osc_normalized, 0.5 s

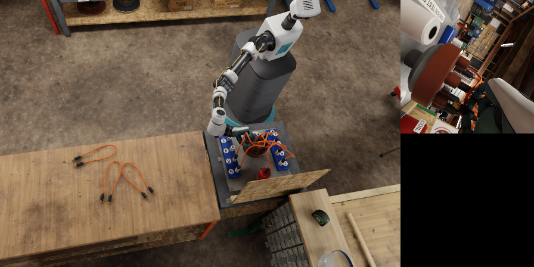R 596 -516 1011, 96 26 -14, -26 97 2, 2, tips 19 37 106, 18 62 109, 7 45 62, -10 43 56, -22 42 51. Base. Camera 989 -1169 2387, -36 28 -89, 44 89 10

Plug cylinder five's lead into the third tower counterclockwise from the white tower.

[-0.005, -0.012, -0.025, -0.035, -0.005, -0.004, 1.00, 0.000, 0.000, 0.000, 0.000, 0.000, 0.000, 0.000, 0.000, 0.000, 0.000, 0.000, 0.000, 0.000, 0.000, 0.000, 0.000, 0.000, 0.000]
